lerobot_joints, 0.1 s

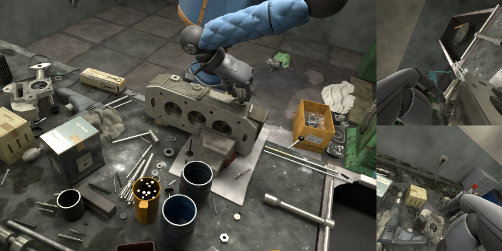R joints 105 0 -104 85 -113 75 -89, 524 79 366, 0 0 -100, 100 0 0, 96, tips 17 -13 122, 29 106 123, 6 107 125, -18 107 121. L joints 78 65 -114 112 -90 110 -7, 220 420 183, -44 -9 -89, 58 -79 -21, 7, tips 17 -31 123, 25 -65 125, 6 -45 64, -14 -43 56. Torso joints 505. Camera 712 892 647, -42 -61 -68, -87 49 9
{"right_j1.pos": 104.6, "right_j2.pos": 0.4, "right_j3.pos": -103.8, "right_j4.pos": 85.1, "right_j5.pos": -113.3, "right_j6.pos": 75.3, "right_j7.pos": -89.4, "right_grip.pos": 100, "right_thumb_x.pos": 16.8, "right_thumb_y.pos": -12.7, "right_thumb_z.pos": 121.9, "right_index_x.pos": 29.1, "right_index_y.pos": 105.9, "right_index_z.pos": 123.5, "right_middle_x.pos": 5.6, "right_middle_y.pos": 107.0, "right_middle_z.pos": 124.6, "right_ring_x.pos": -18.0, "right_ring_y.pos": 106.8, "right_ring_z.pos": 121.1, "left_j1.pos": 78.0, "left_j2.pos": 65.3, "left_j3.pos": -113.5, "left_j4.pos": 112.5, "left_j5.pos": -90.2, "left_j6.pos": 110.0, "left_j7.pos": -7.1, "left_grip.pos": 7, "left_thumb_x.pos": 16.5, "left_thumb_y.pos": -31.4, "left_thumb_z.pos": 122.9, "left_index_x.pos": 25.1, "left_index_y.pos": -65.0, "left_index_z.pos": 125.3, "left_middle_x.pos": 5.6, "left_middle_y.pos": -44.7, "left_middle_z.pos": 63.5, "left_ring_x.pos": -13.6, "left_ring_y.pos": -43.1, "left_ring_z.pos": 56.2, "t1.pos": 504.7}

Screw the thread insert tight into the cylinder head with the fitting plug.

{"right_j1.pos": 104.7, "right_j2.pos": 0.4, "right_j3.pos": -103.8, "right_j4.pos": 85.2, "right_j5.pos": -113.3, "right_j6.pos": 75.3, "right_j7.pos": -89.3, "right_grip.pos": 100, "right_thumb_x.pos": 16.8, "right_thumb_y.pos": -12.7, "right_thumb_z.pos": 121.9, "right_index_x.pos": 29.1, "right_index_y.pos": 105.9, "right_index_z.pos": 123.5, "right_middle_x.pos": 5.6, "right_middle_y.pos": 107.0, "right_middle_z.pos": 124.6, "right_ring_x.pos": -18.0, "right_ring_y.pos": 106.8, "right_ring_z.pos": 121.1, "left_j1.pos": 75.8, "left_j2.pos": 70.5, "left_j3.pos": -109.1, "left_j4.pos": 103.9, "left_j5.pos": -76.4, "left_j6.pos": 104.9, "left_j7.pos": 0.6, "left_grip.pos": 9, "left_thumb_x.pos": 16.6, "left_thumb_y.pos": -29.7, "left_thumb_z.pos": 122.8, "left_index_x.pos": 25.1, "left_index_y.pos": -65.7, "left_index_z.pos": 124.9, "left_middle_x.pos": 5.6, "left_middle_y.pos": -44.2, "left_middle_z.pos": 66.0, "left_ring_x.pos": -13.5, "left_ring_y.pos": -42.1, "left_ring_z.pos": 58.2, "t1.pos": 504.7}
